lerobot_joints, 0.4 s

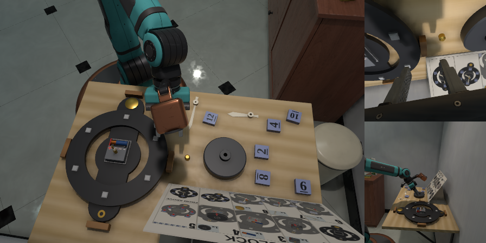R joints 84 -20 126 -23 46 41, 50 -494 105, -23 -52 -82, 92 -39 -1, 50. Base. Camera -25 -801 741, 16 44 -88, 92 -40 -3
{"j1.pos": 84.0, "j2.pos": -20.0, "j3.pos": 125.7, "j4.pos": -22.8, "j5.pos": 45.6, "j6.pos": 40.8, "grip.pos": 45, "forward.pos": 0.0, "left.pos": 0.0, "turn_left.pos": 0.0}

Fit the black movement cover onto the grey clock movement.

{"j1.pos": 74.1, "j2.pos": -14.6, "j3.pos": 121.8, "j4.pos": -25.3, "j5.pos": 44.7, "j6.pos": 45.6, "grip.pos": 45, "forward.pos": 0.2, "left.pos": 0.1, "turn_left.pos": 0.0}
